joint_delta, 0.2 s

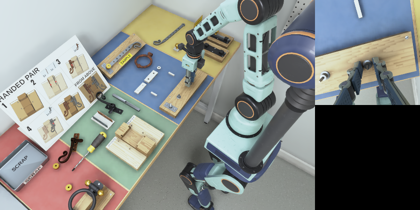R joints 9 13 -3 134 1 33 -20, 356 -69 44, -1 0 -100, 11 -99 0, 26. Torso joints 363. Base. Camera -68 633 1045, 37 -41 -83, -74 -67 -1

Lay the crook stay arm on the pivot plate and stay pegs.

R499474499493497532502500 B500500500
